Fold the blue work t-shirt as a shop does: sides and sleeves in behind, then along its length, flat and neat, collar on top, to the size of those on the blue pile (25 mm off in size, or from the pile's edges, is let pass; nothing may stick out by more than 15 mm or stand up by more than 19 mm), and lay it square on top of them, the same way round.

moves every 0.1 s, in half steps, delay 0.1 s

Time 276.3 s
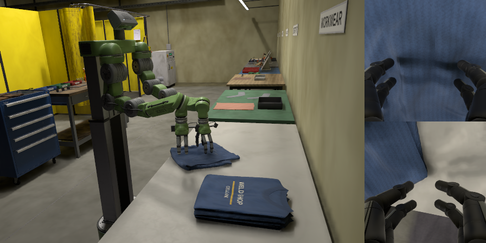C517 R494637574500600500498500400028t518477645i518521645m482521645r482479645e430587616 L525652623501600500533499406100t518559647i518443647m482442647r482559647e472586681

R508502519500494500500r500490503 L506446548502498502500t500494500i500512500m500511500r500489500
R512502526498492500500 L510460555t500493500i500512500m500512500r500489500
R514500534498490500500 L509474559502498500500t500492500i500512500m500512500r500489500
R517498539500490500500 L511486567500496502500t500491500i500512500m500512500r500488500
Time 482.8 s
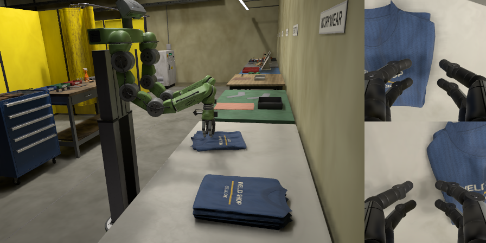C517 R531635625500600500531500595036t518473647i518525646m482525646r482475646e457592628 L540634706500600501507499600043t519530646i518470646m482470646r482530646e469596720

R460498412500488502500 L479502431
R459500417500490502500 L481502431
R460500419498490500500 L481502431
R458500421498490500500 L479504431
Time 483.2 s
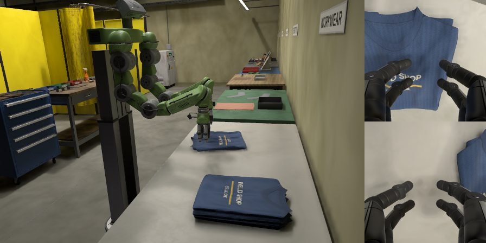C517 R523635607500600501523499597038t518473647i518527647m482527646r482473647e451592623 L537635691500600501506499600043t519530646i518470646m482470646r482530646e468597716

R459498423498490500500 L479504431
R461498427498492500500 L478506429498498498500
R463500432498492500500 L478506429
R466500440498492500500 L478504429
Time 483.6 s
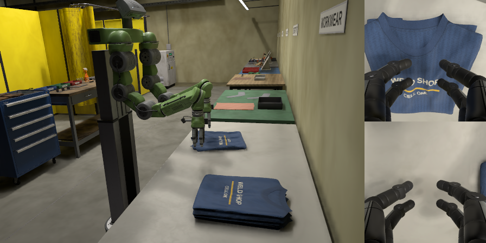C517 R515635591500600500516500599038t518473647i518527647m482527646r482473647e446592618 L532637676501600501505499600043t519530646i518470646m482470646r482530646e468598711

R470500449500492500500 L476504429
R475498458500492500500 L473506432
R478498466498494500500 L474508436
R480498474498494500500 L474508438
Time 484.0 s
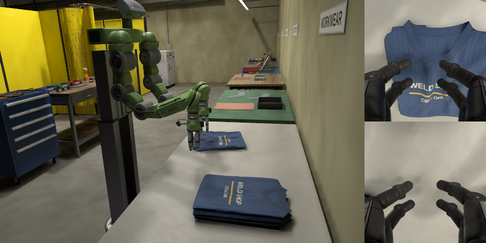C517 R509635580501600501511499599038t518473647i518527647m482527646r482473647e443592616 L527638661501600501505499600043t519530646i518470646m482470646r482530646e468599706

R483498479498494500500 L473510442498498500500
R488498484500496500500 L475510450
R492498490500496500500 L478510458
R492498493 L483512461
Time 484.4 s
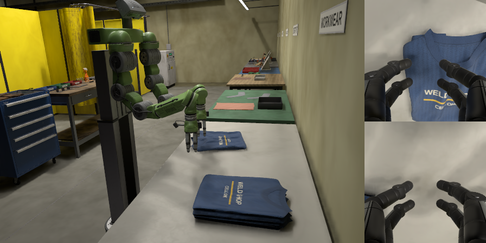C517 R506635575500600500507500600038t518473647i518527647m482527646r482473647e442592614 L522640649501600501504499600043t519530646i518470646m482470646r482530646e468599701

R495498497 L485514469
L486514474498498500500
L489518480
R498498502 L491524486500498500500
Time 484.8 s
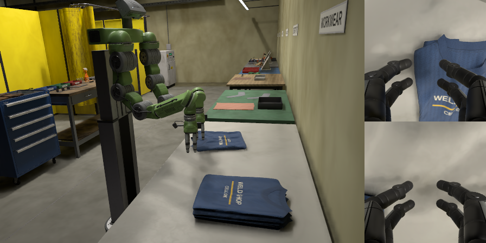C517 R506635574500600500506500600038t518473647i518527647m482527646r482473647e442592614 L519644642500600500503500600043t519530646i518470646m482470646r482530646e468599697

Re500488500 L494524489500498500500e499504496
L494518493
L495512497
L498506498
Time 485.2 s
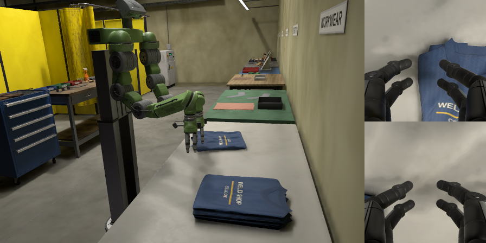C517 R506635574500600500506500600038t518473647i518527647m482527646r482473647e442590614 L518649639500600501502499600043t519530646i518470646m482470646r482530646e468600696

hold
hold
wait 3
R499498506 L499500506
hold
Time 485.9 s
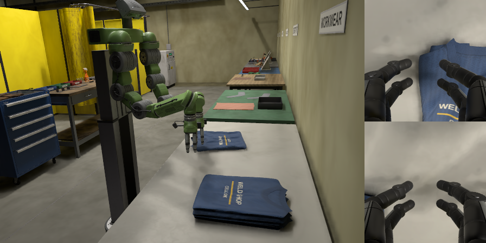C517 R506635574500600500506500600038t518473647i518527647m482527646r482473647e442590614 L518649639500600500502500600043t519530646i518470646m482470646r482530646e468600696

hold
hold
L500498502502500500500
L502500500504500499500
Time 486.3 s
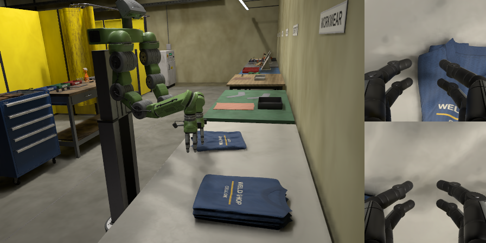C517 R506635575500600500506500600038t518473647i518527647m482527646r482473647e441590614 L518649639500600501502499600043t519530646i518470646m482470646r482530646e468600696

L503502497506500499500
L503504497510498500500
L505508497515498501500
L507510494515500501500
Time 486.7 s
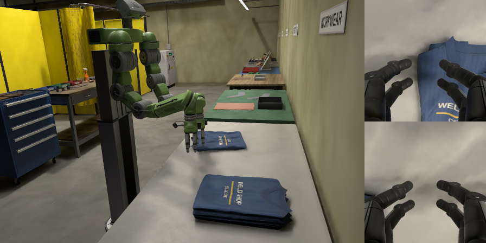C517 R506635575500600500506500600038t518473647i518527647m482527646r482473647e441590614 L519650639500600507501493600043t519530646i518470646m482470646r482530646e469598694

L509514494514500499500
L507516496514500499500
L506518499514500499500
L504518499512500499500
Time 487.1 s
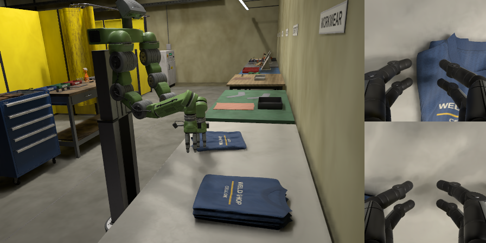C517 R506635575500600500506500600038t518473647i518527647m482527646r482473647e441590614 L521654638500598518501482598043t519530646i518470646m482470646r482530646e473595688

L502520502508500498500
L501520504506500499500
L501520504504502499500
L500518502502502500500
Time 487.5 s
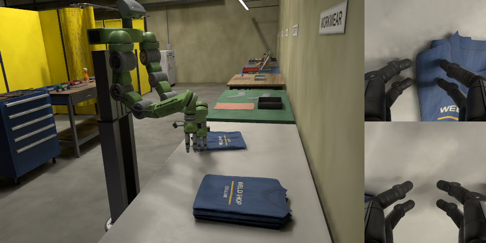C517 R506635575500600500506500600038t518473647i518527647m482527646r482473647e441590614 L522658638500597524501476597043t519530646i518470646m482470646r482530646e474593684

L500512502502500500500
L498506502
L498502502
hold
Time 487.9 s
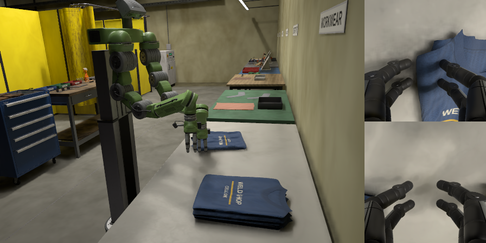C517 R506635575500600500506500600038t518473647i518527647m482527646r482473647e441590614 L522661638501597526502474597043t519530646i518470646m482470646r482530646e475592683

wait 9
L499500504t500494500i500506500m500505500r500494500
L499500506t500490500i500510500r500490500
L500500508t500495500i500504500r500496500
L498500509t500495500i500505500m500505500r500496500
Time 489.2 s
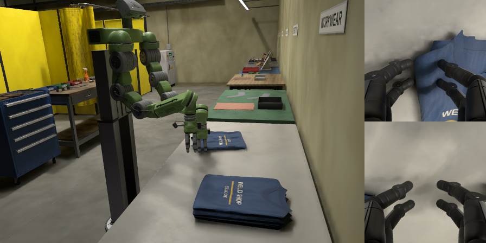C517 R506635575500600500506500600038t518473647i518527647m482527646r482473647e441590614 L522661638501597526502474597034t519525647i518474646m482473646r482526646e475592683

L498500511i500503500m500504500r500497500
L498500511m500504500
L498502509t500492497i500512496m500512496r500488496
L499502506t500484494i500523491m500522491r500478491
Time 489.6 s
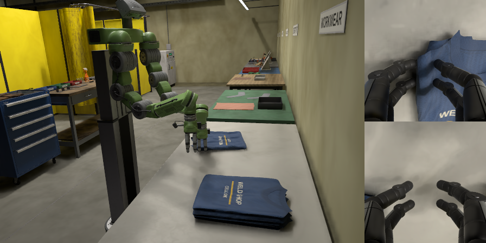C517 R506635575500600500506500600038t518473647i518527647m482527646r482473647e441590614 L522661640501597526502474597025t519520646i518479646m482478646r482521646e474593684

L499500504t500485494m500521491r500479491
Lt500493498i500509497m500509497r500490497
Lt500497500i500502501m500503501r500495500
Lt500499501i500499502m500500502r500499501
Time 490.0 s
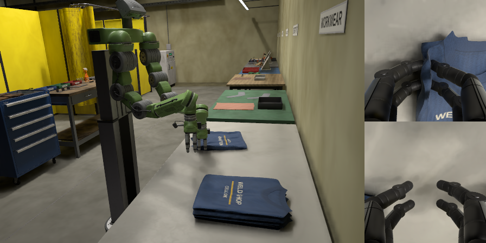C517 R506635575500600500506500600038t518473647i518527647m482527646r482473647e441590614 L522661640501597526502474597004t519512644i518491643m482489643r482511643e474593685

Lt500500501i500498502m500499502r500500501
hold
L499500504t500499500m500501500r500499500
Lt500498500i500501500r500498500
L499498504t500499500i500500501m500501500r500500501
L499496504t500500501i500499501m500500501
L499492504498502500500m500499501r500501501
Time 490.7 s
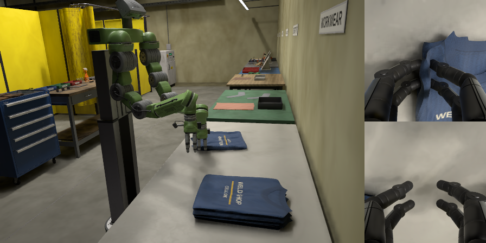C517 R506635575500600500506500600038t518473647i518527647m482527646r482473647e441590614 L522661640501597526502474597007t519512645i518488645m482487645r482512645e474593685

L499488504
L499486504496500501500
L499486504
L499488504496500501500
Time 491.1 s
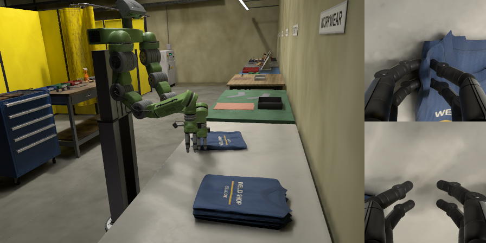C517 R506635575500600500506500600038t518473647i518527647m482527646r482473647e441590614 L522659641501597524503476597009t519512646i518488646m482486646r482513646e474594686

L499490504i500499500
hold
hold
hold
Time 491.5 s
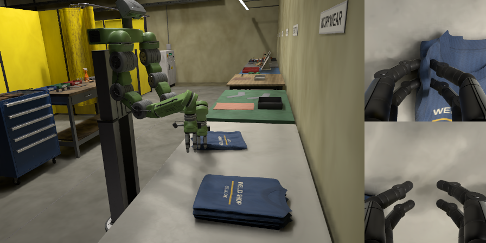C517 R506635575500600500506500600038t518473647i518527647m482527646r482473647e441590614 L522658641500597522503478597009t519512646i518487646m482486646r482513646e473595687

L498496502
L498492502498500498500m500499500r500501500
L500488502
L500486502498500498500
L500482502496500499500
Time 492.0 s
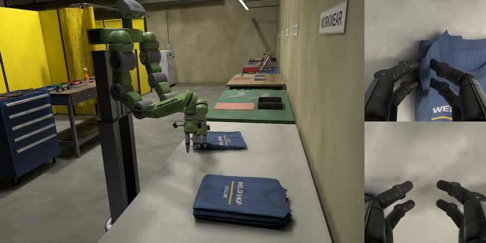C517 R506635575500600500506500600038t518473647i518527647m482527646r482473647e441590614 L523656641501598521503479598009t519512646i518487646m482485646r482514646e473595688

L500480502
L500482502496500501500
L500482502496500501500
L500486502
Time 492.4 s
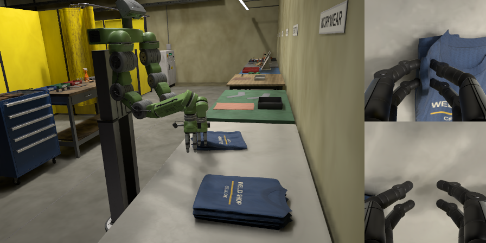C517 R506635575500600500506500600038t518473647i518527647m482527646r482473647e441590614 L523653641501598519502481598009t519512646i518487646m482485646r482514646e473595689

L498492502498498500500
L498496502
hold
hold
hold
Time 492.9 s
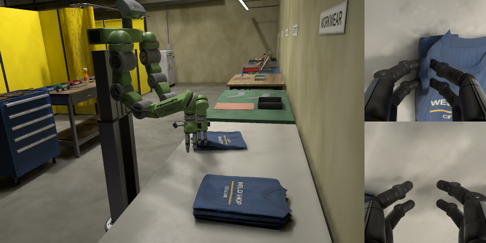C517 R506635575500600500506500600038t518473647i518527647m482527646r482473647e441590614 L523651641500598517502483598009t519512646i518487646m482485646r482514646e473595689

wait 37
Lt500496498i500506498m500506498r500494498
Lt500488495i500517493m500518493r500483493
Lt500481490i500527485m500528485r500472485
Lt500479489i500529483m500531482r500470483
Li500529483r500471483
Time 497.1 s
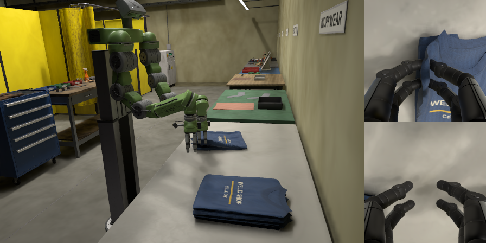C517 R506635575500600500506500600038t518473647i518527647m482527646r482473647e441590614 L523651641500598517502483598001t519508645i518491644m482489645r482509644e473595689

Lt500480489
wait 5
L498496502
L499492504498502498500
L502486508
L503480512496504501500
L505474513496504501500
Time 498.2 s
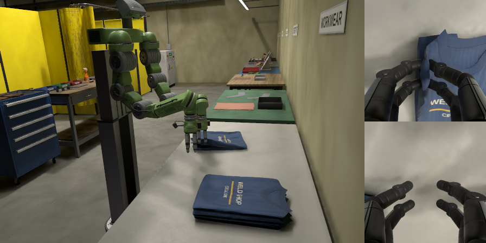C517 R506635575500600500506500600038t518473647i518527647m482527646r482473647e441590614 L523650641501599517503483599001t519508645i518491644m482489645r482509644e473595690

L506470517496504501500
R499498504 L508464519494506501500
R500498508500498500500 L509462523494508501500
R499498515 L512460526494508501500
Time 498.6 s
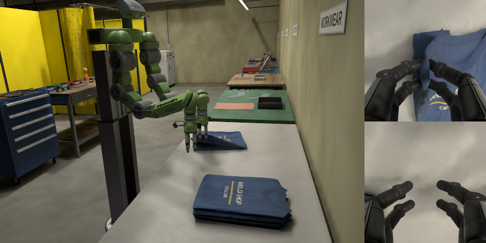C517 R506635575500600500506500600038t518473647i518527647m482527646r482473647e441590614 L525644644501599513506487599001t519508645i518491644m482489645r482509644e473595692

R500500518 L513460530494510501500
R501500524 L516460533494512501500
R502502528 L518462537494514501500
R503502534500498500500 L522462542494514501500
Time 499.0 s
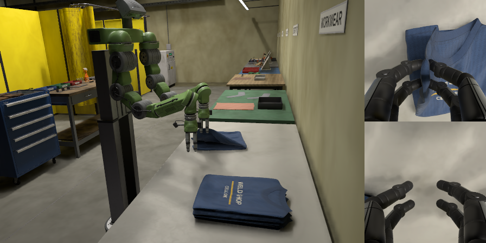C517 R506635578500600500505500600038t518473647i518527647m482527646r482473647e441591616 L528636650501600508514492599001t519508645i518491644m482489645r482509644e473594696

R503502540 L524462546494516501500
R504502548500498500500 L525464550494518501500
R506504554 L526466554494520501500
R507506560500498502500 L528468553494522501500
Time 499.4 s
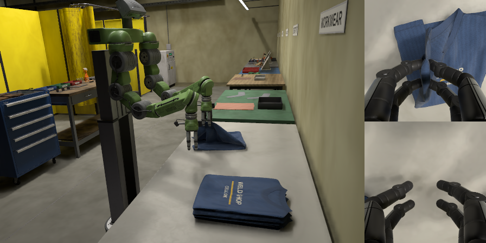C517 R507636586500600500504500600038t518473647i518527647m482527646r482473647e439592619 L533628659500600503525497597001t519508645i518491644m482489645r482509644e475591701

R509504568 L528472553496522501500
R508506576500498500500 L524476554498522500500
R510508584 L522478553500520498500
R511510588 L519480549500520498500
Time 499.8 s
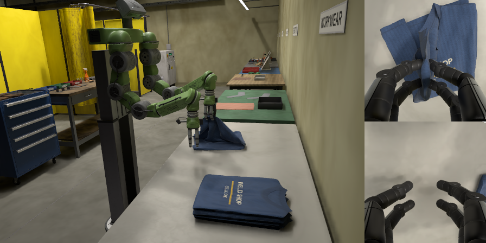C517 R509637600499600500503500600038t518473647i518527647m482527646r482473647e438593623 L539622670500600500540500592001t519508645i518491644m482489645r482508644e476587706

R513508589502498500500 L519482547500520498500
R513510585 L518486545500520500500
R511510579 L516488544502520500500
R509512568 L513488540502518500500
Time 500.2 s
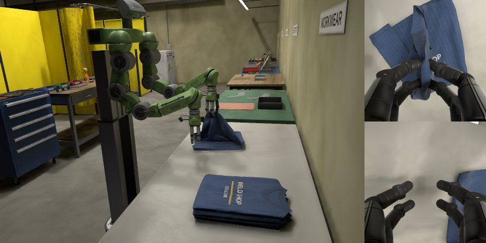C517 R512639618499600500502500600038t518473647i518527647m482527646r482473647e438595627 L544619680501600499553501585001t519508645i518491644m482489645r482508644e477584709

R507512558 L512490536502516500500
R504512548 L509492531500516500500
R505512542 L508494527500514500500
R504514536 L505494521502510500500
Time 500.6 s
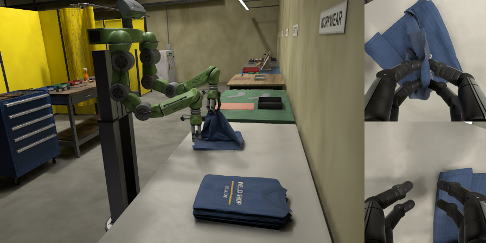C517 R514642631499600500502500600038t518473647i518527647m482527646r482473647e439597629 L547617688500600500563500577001t519508645i518491644m482489645r482508644e478582712

R505514532 L504496518502508500500
R504514526 L503498512500506500500
R501514522 L501498506500504500500
R501512516
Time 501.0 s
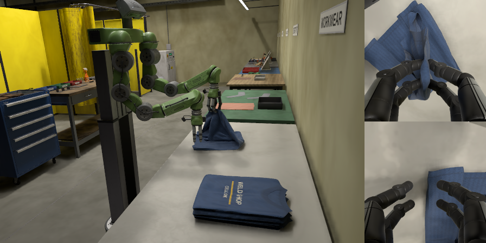C517 R516646638499600500502500600038t518473647i518527647m482527646r482473647e441598631 L548617691500600500568500573001t519508645i518491644m482489645r482508644e479581713

R501510512
R500508508 L496498501
R499506506
L498498500
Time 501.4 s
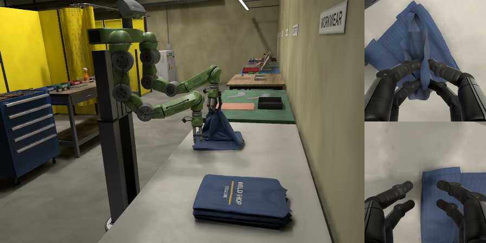C517 R516648641499600500502500600038t518473647i518527647m482527646r482473647e441599632 L548617692500600500569500573001t519508645i518491644m482489645r482508644e479580713

R498502502 Le488466503
hold
hold
hold
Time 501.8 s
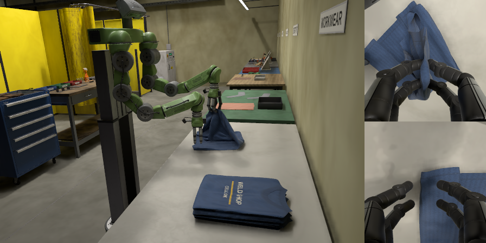C517 R516649642499600500502500600038t518473647i518527647m482527646r482473647e441599632 L548617692500600500569500573001t519508645i518491644m482489645r482508644e479580713

hold
hold
R498498498 L496498499
hold
L498498498
R498500498 Le488466503
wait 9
R500500498502502500500
R499504496506502499500
R501506494510504498500
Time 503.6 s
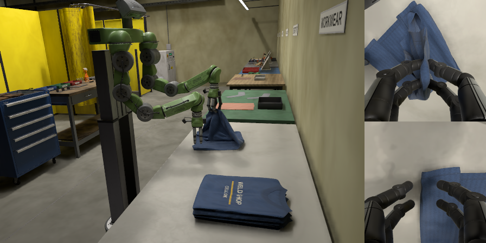C517 R516649641499600501502499600038t518473647i518527647m482527646r482473647e441599632 L548617692500600500569500573001t519508645i518491644m482489645r482508644e479580713

R500510492512506499500
R500512492514506499500
R500516492514504499500
R500520492512504497500
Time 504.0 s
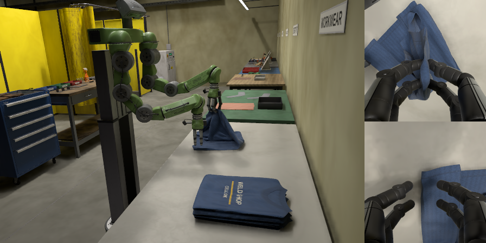C517 R517651640500600509506491599038t518473647i518527647m482527646r482473647e440600630 L548616692500600500569500573001t519508645i518491644m482489645r482508644e479580713

R501522496510504498500
R499522496508502498500
R500522498508500498500
R500524498506500499500
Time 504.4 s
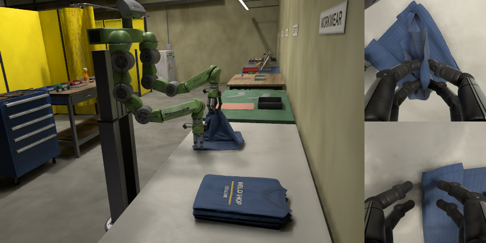C517 R518656639502599517508483598038t518473647i518527647m482527646r482473647e439601629 L548616691500600500569500573001t519508645i518491644m482489645r482508644e479580713

R500522500
R498520500502500500500
R498512500
R498508500
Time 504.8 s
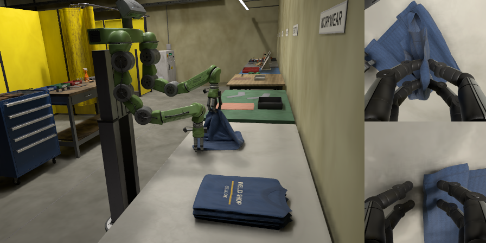C517 R518661639502598520508480598038t518473647i518527647m482527646r482473647e439602628 L548617691500600500569500573001t519508645i518491644m482489645r482508644e479580713

R498502500500500500500
hold
hold
Rt500502500i500497500m500497500r500503500
R499502504t500504500i500495500m500495500r500505500
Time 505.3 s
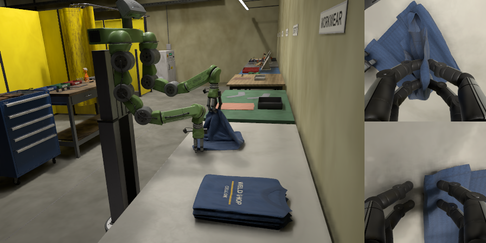C517 R518662639502598520508480598037t518473646i518527647m482527646r482473646e439603628 L548616691500600500569500573001t519508645i518491644m482489645r482508644e479580713

hold
R497502507t500504500i500495500m500495500r500505500
R497500507t500504500i500495500m500495500r500505500
R497500507i500495500m500495500
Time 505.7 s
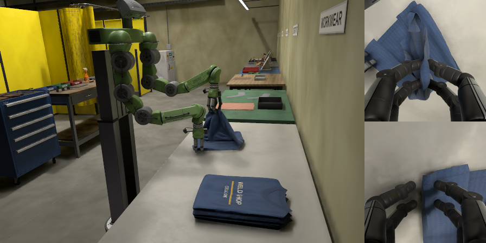C517 R518662640502598520508480598027t518478646i518521647m482522646r482479646e440603629 L548616691500600500569500573001t519508645i518491644m482489645r482508644e479580713

R499500504t500504500i500495500m500495500r500505500
R499500504t500504500i500495500m500495500r500505500
R499500504i500495500m500495500r500505500
R499500504t500504500i500495500m500495500r500505500
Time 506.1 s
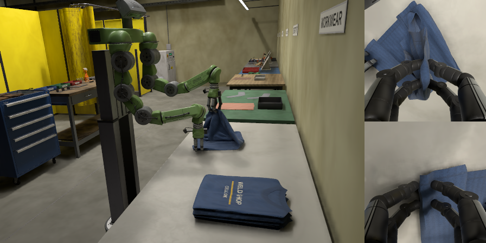C517 R518662641502598520508480598017t518483646i518516647m482516647r482484646e439603629 L548616692500600500569500573001t519508645i518491644m482489645r482508644e479580713

R497500505502500500500t500504501i500495500m500495500r500505500
R497500505i500495500m500495500r500505500
R497500505t500504500i500495500m500495500r500505500
R499502504t500506500i500494500m500495500r500505500
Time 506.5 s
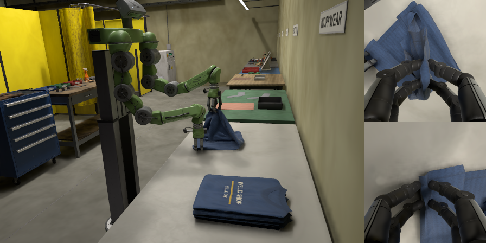C517 R518662642502598521508479597009t518487647i518512647m482511647r482489647e439603629 L548616692500600500569500573001t519508645i518491644m482489645r482508644e479580713

Ri500494500m500494500r500505500
Rt500506499i500493499m500493499r500506499
Rt500507499i500492499m500492499r500507499
R498502500i500497498m500496498r500506498
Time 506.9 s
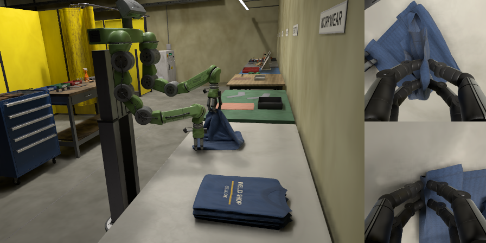C517 R518662643502598521508479597003t518491647i518509648m482509648r482490648e440603629 L548616692500600500569500573001t519508645i518491644m482489645r482508644e479580713

Rt500506498i500490496m500489496r500510496
Rt500516492i500475487m500475487r500525487
Rt500524486i500463478m500464478r500536478
R496492501t500526484i500460474m500461474r500539474e500490500 L498488500e500492500
R496476501e500474500 L498472500e500476500
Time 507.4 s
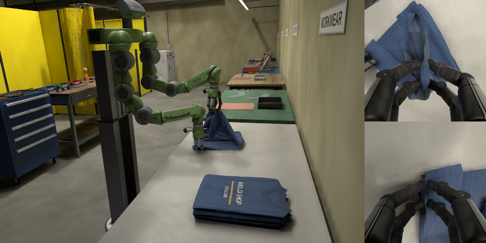C517 R518662643502598521508479597000t518493647i518509648m482508648r482492648e440603629 L548616692500600500569500573001t519508645i518491644m482489645r482508644e479580713

R498458500e502460500 L498456498e500460500
R498448498e502454500 L496448499e500450500
R498444498e502452500 L496444501e502448500
R498448500e502452500 L496446501e502450500
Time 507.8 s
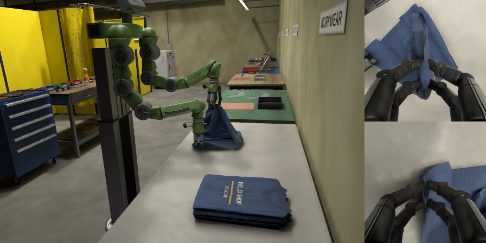C517 R518653643502598521507479597000t518493647i518509648m482508648r482492648e439596629 L548607691500600500569500573001t519508645i518491644m482489645r482508644e479573713

R500458500e504454499 L498456500e502458500
R500474500e502464500 L498474500e500472500
hold
hold
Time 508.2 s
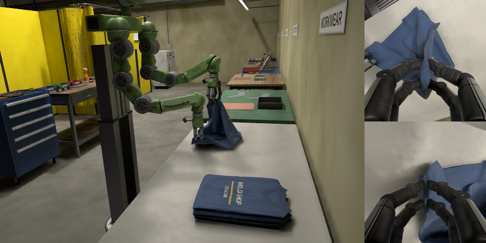C517 R518646643502598521508479597000t518493647i518509648m482508648r482492648e440586629 L548600692500600500568500573001t519508645i518491644m482489645r482508644e479564713

hold
hold
hold
hold
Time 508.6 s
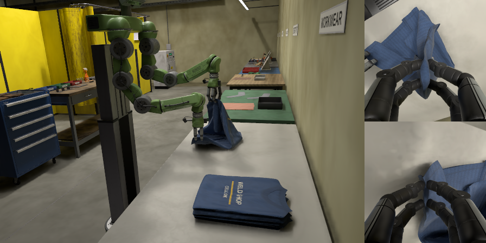C517 R518646643502598521508479597000t518493647i518509648m482508648r482492648e439586629 L548600692500600500568500573001t519508645i518491644m482489645r482508644e479564713

hold
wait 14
R496496499
R496492499498500498500 L498496500498502498500
R497488497497498497500
